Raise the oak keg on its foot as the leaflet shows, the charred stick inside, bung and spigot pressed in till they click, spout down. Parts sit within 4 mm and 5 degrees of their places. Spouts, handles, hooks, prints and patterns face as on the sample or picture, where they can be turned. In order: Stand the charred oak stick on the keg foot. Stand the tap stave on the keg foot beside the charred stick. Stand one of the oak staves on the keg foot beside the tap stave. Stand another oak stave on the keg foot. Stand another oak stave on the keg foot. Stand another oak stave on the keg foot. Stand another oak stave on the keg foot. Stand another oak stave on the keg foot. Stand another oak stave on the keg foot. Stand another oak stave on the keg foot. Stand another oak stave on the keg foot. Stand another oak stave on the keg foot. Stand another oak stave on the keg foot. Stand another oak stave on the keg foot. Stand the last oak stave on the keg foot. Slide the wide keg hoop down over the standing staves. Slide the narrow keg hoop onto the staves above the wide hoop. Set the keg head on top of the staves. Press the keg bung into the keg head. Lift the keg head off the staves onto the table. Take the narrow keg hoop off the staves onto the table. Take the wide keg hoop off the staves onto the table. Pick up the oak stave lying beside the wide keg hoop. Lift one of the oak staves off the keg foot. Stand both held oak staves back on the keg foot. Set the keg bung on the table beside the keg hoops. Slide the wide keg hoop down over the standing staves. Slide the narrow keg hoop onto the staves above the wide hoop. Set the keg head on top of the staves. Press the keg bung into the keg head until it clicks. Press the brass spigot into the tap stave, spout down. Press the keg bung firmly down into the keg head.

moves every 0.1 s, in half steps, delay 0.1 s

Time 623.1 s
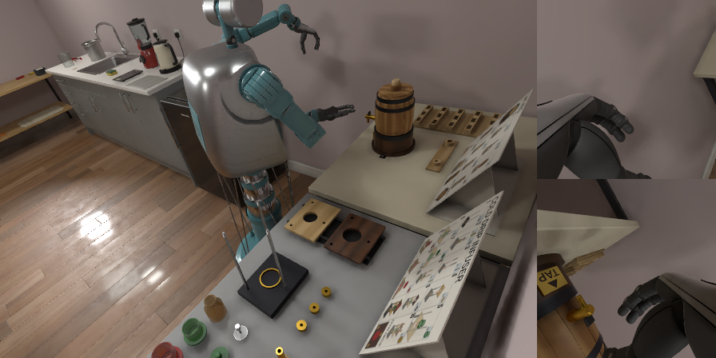C537 R556664567580476445559515579044t515517624i524576626m506576626e509648508 L530622673500600501410500457056t515489625i524418626m506418626e437588662

R505478497510500511500
R510458493516500523500
R515440490522500531500e541488475
R517428489527498536500e545484478
R516426488529498537500e536486482
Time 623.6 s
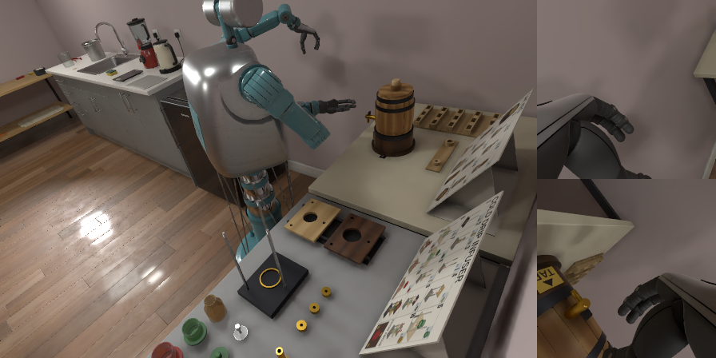C537 R558655565582499443556515581044t515517624i524576626m506576626e517646502 L530622673500600501410500457056t515489625i524418626m506418626e437588662

R517426485529498537500
R520424486529500537500
R521426488529500537500
R520428486529500537500
R522428485529498537500e528474511
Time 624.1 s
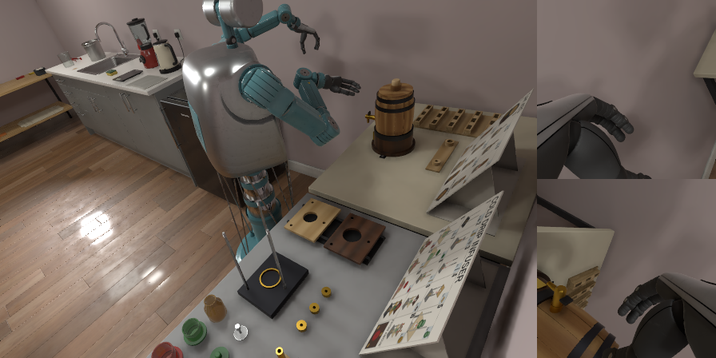C537 R563637562576542450551510586044t515517624i524576626m506576626e522643502 L530622673500600501410500457056t515489625i524418626m506418626e437588662

R525432483529498537500e529470513
R534442479529500537500e521476510
R540452473529500537500e519480506
R551464468531500536500e532478488
R558474464531498536500e542474468
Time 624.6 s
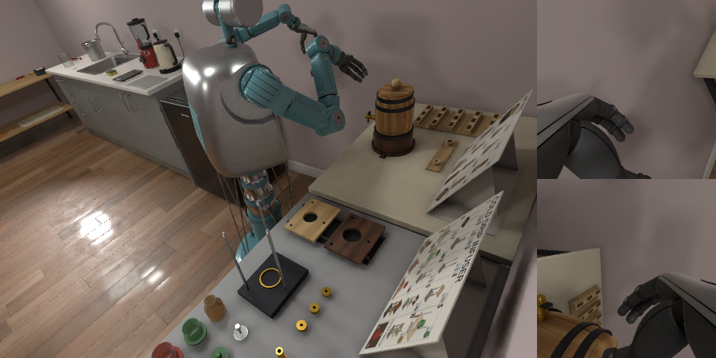C537 R572622556553579470547501588044t515517624i524576626m506576626e529636503 L530622673500600501410500457056t515489625i524418626m506418626e437588662

R567484460531498536500e546472453
R570490456531498536500e544472445
R572494456529498537500e540474440
R569494459528498535500e536470442
R560496464526498530500e529474450
